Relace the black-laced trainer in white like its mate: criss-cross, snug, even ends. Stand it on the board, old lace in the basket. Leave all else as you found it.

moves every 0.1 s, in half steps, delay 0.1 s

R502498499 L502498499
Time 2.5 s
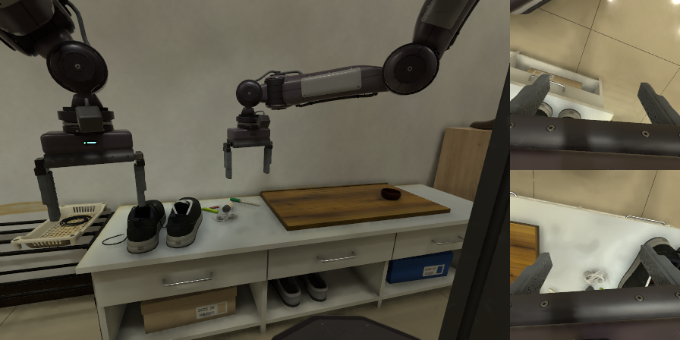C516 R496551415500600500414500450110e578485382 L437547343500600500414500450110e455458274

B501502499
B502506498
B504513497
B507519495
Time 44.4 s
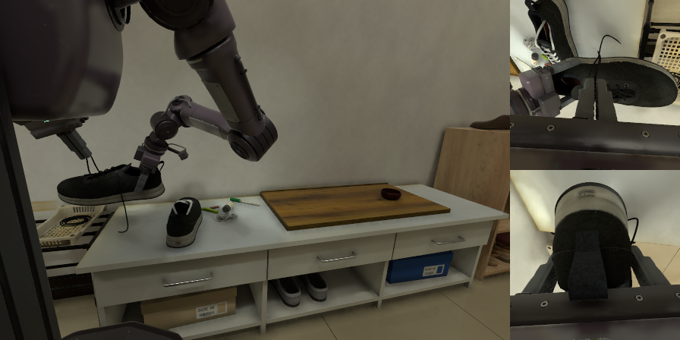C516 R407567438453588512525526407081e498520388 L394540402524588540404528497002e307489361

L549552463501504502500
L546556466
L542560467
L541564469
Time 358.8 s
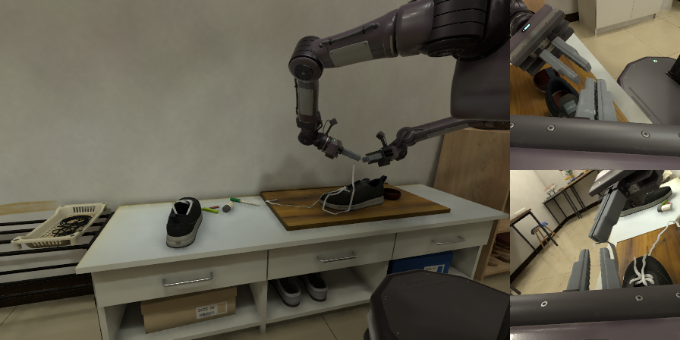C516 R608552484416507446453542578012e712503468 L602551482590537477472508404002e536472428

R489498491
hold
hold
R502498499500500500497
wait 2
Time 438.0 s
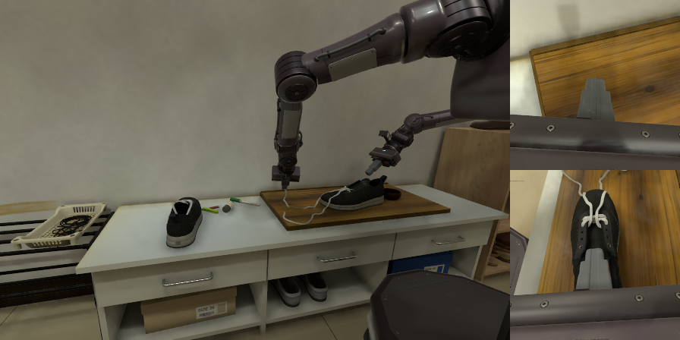C516 R617569494429564472464500593000e723497469 L533590505506577564600500491000e523487402

L499518484
L499518482
L499516484
L499516484
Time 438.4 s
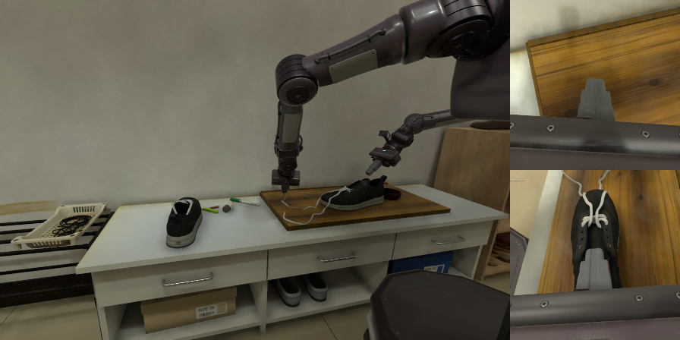C516 R617569494429564472464500593000e723497469 L533594501506577564600500491000e524489401

L500514485
L499514484
L499514484
L500512487
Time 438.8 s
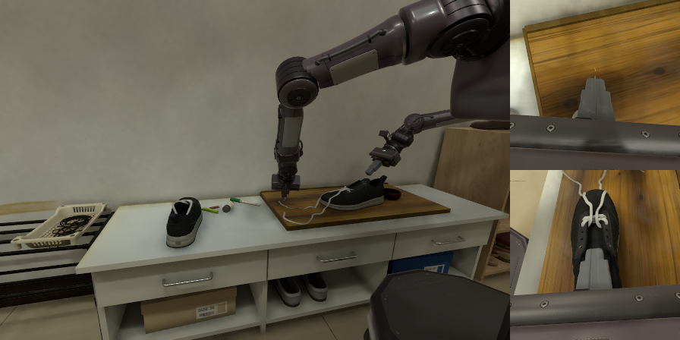C516 R617569494429564472464500593000e723497469 L532598498506577564600500491000e524490400

hold
L501500498
hold
L501498498
L501498498500500500515
hold
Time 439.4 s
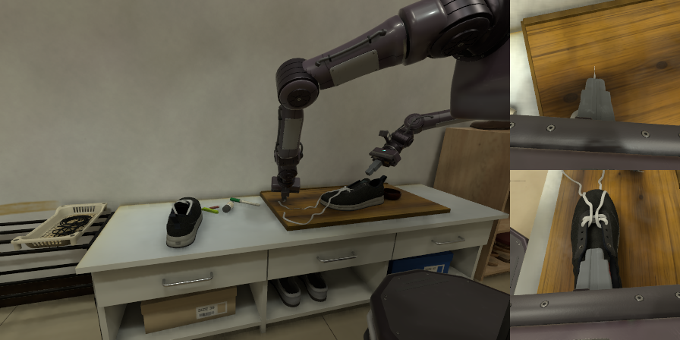C516 R617569494429564472464500593000e723497469 L532599497506577564600500491000e524491400

hold
hold
hold
hold
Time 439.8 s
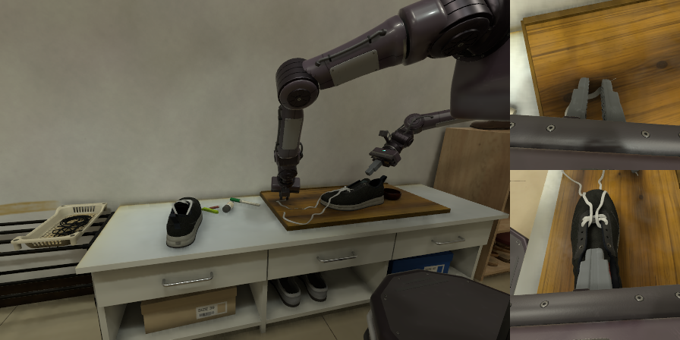C516 R617569494429564472464500593000e723497469 L532599497506577564600500491015e524491400

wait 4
L502496499
L501482496
L500468487500500500503
L499460469
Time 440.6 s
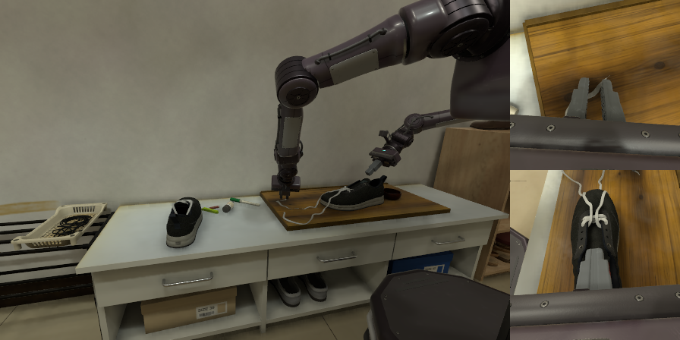C516 R617569494429564472464500593000e723497469 L532596496506577564600500491015e522488397

L497458455
L497472468
hold
hold
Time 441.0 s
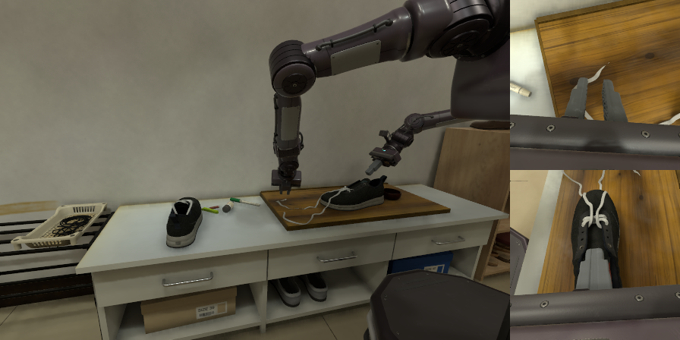C516 R617569494429564472464500593000e723497469 L532590489506577564600500491018e519484391

hold
hold
hold
L504504505502518499500
L504512513504536499500e508508529
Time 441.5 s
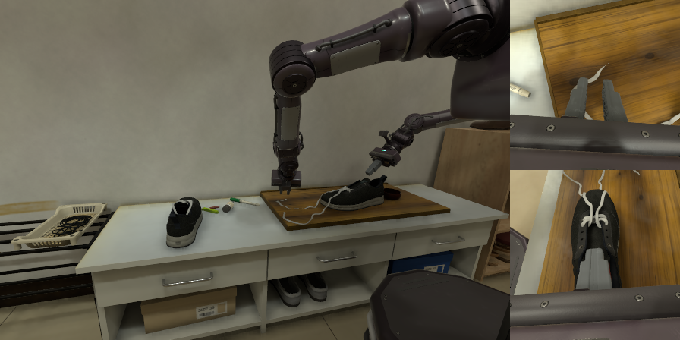C516 R617569494429564472464500593000e723497469 L532591490510576564599500485018e520484392

L505516517506542498500e512512540
L507514517506542498500
L508514512506542498500
L506512513505542496500
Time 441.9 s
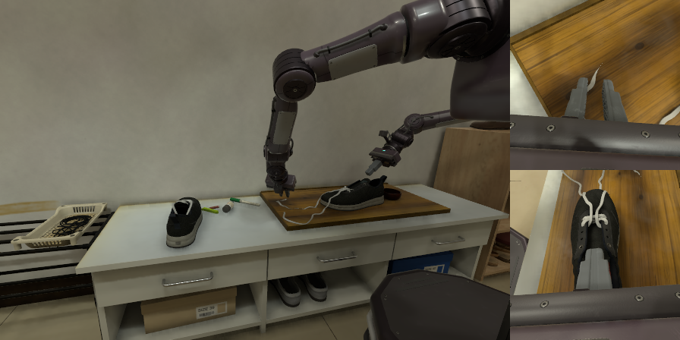C516 R617569494429565472464500593000e723498469 L533595494531573560589500454018e522487400

L505516511505540496500
L505516511506536498500
L504516505502522499500
L502514501500508500497
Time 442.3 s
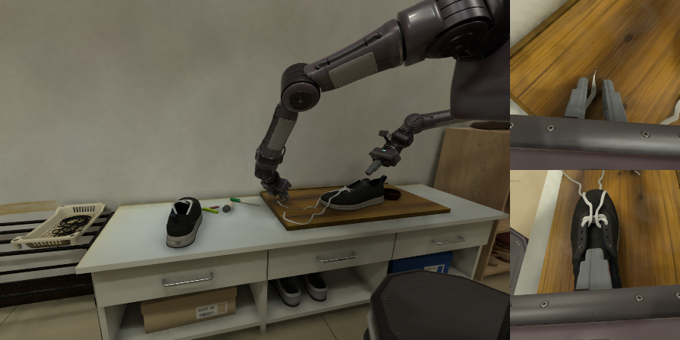C516 R617569494429565472464500593000e723497469 L534599496547571553575500433018e529493409

L501508498500500500496
hold
hold
L503502497500500500497
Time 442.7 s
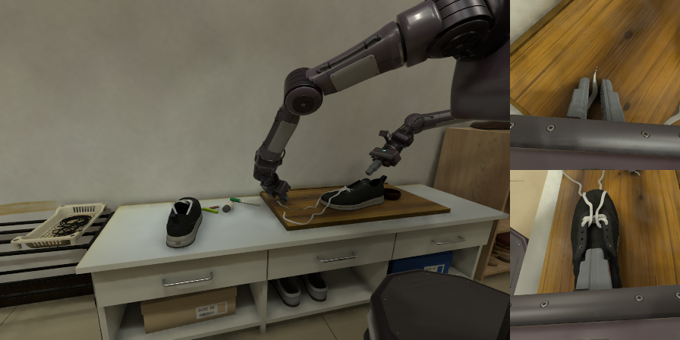C516 R617569494429564472464500593000e723497469 L534600496547571553574500433014e529494409

hold
L503502497498500501497
hold
L501502498500500500497
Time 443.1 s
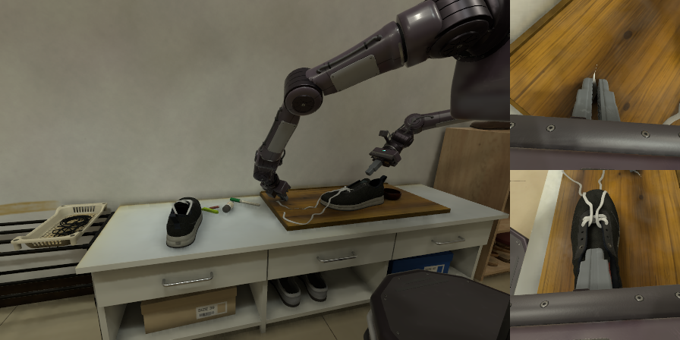C516 R617569494429564472464500593000e723498469 L534600496548571553574500433006e529494409

hold
hold
hold
L501476498
R499498498 L501450498498498501500
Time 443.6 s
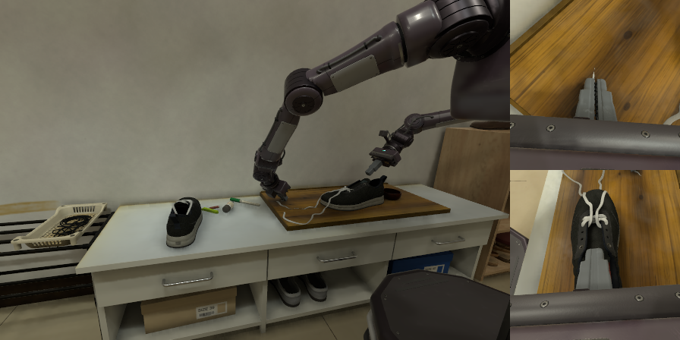C516 R617569494429564472464500593000e723498469 L534599496548570553574500433002e528493408

L497432503498492501500
L492430500494484500500
L480426502486468496500
L472422504481454493500
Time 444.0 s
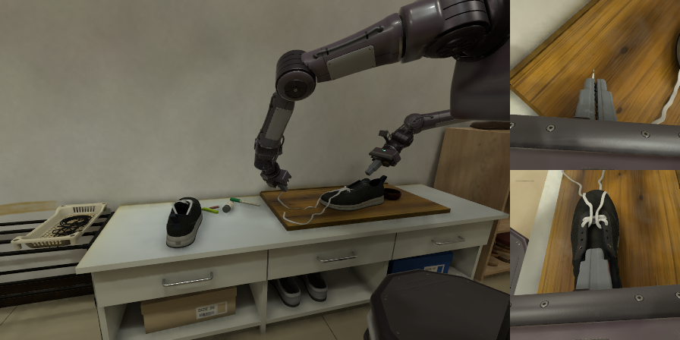C516 R617569494429564472464500593000e723498469 L532585496543572554580497441002e521481401

L468420505481448493500
L468420505481448493500
L468422503479448494500
L468420503479448494500
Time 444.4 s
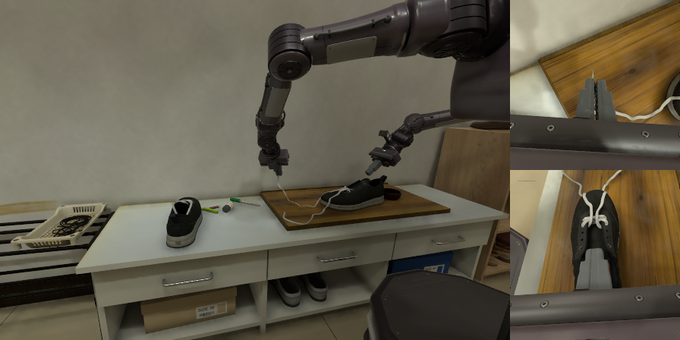C516 R617569494429564472464500593000e723498469 L525568497525579557596486478002e517472393

L467422501481448493500
L467422501481448493500
L469422501479448494500
L469420501479448494500e505470530
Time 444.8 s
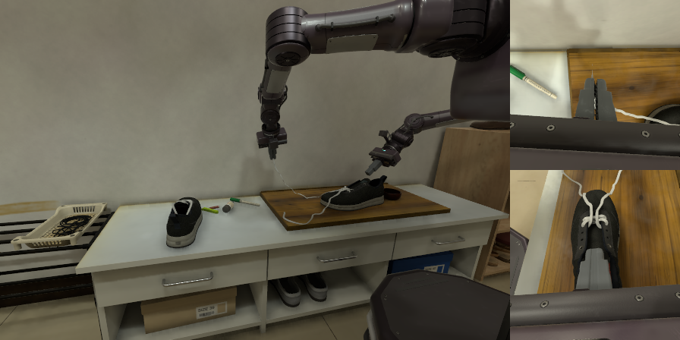C516 R617569494429564472464500593000e723498469 L517551498507586551596480520002e517466392

L471422500479448494500e509468539
Re495500504 L475426499479448494500e512470549
L487442500479450494500
L502460501481456493500
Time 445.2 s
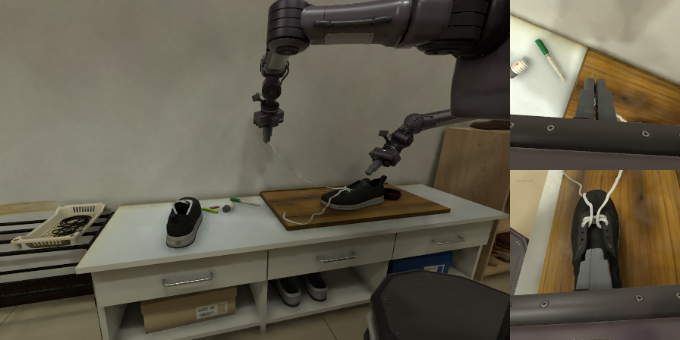C516 R617569494429564472464500593000e723497469 L510535498494593537579482558002e519460400

L529492506488478493500
L552520508493498492500
L569540509495506491500
L580552510498508492500
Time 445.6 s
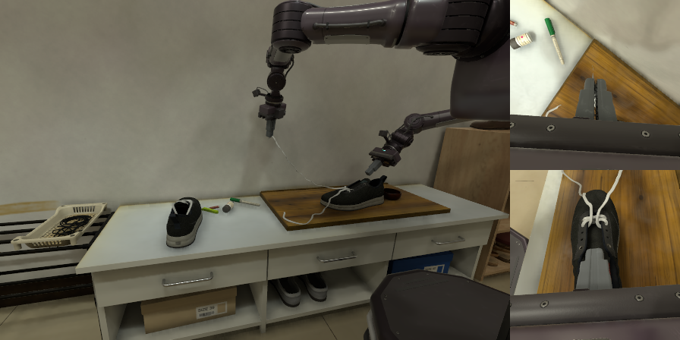C516 R617569494429564472464500593000e723497469 L518535499495596528569483570002e521461407

L584556511498508492500
L584556511498508492500
L584556511498508492500
L582558509497508490500
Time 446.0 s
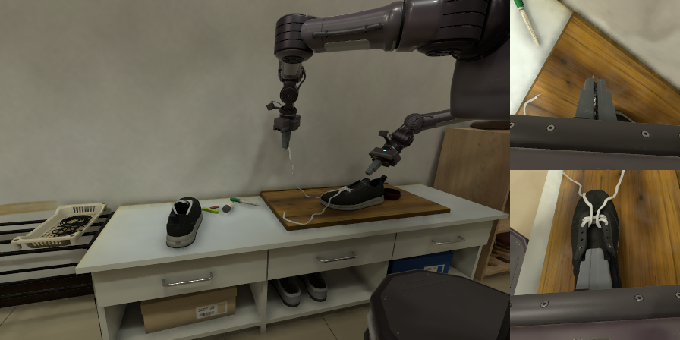C516 R617569494429564472464500593000e723497469 L536548502503597526572480566002e524466413

L582556509497508490500e523522537
L581554507498508492500
L582548501498508492500
L583542490497508490500
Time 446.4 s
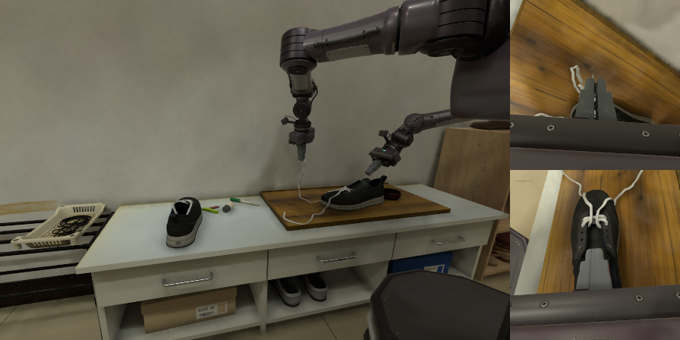C516 R617569494429564472464500593000e723497469 L554561504511597523575477562002e529471420

L584528475496512487500
L584516461493516483500
L585506448492518481500
L584502438492518481500
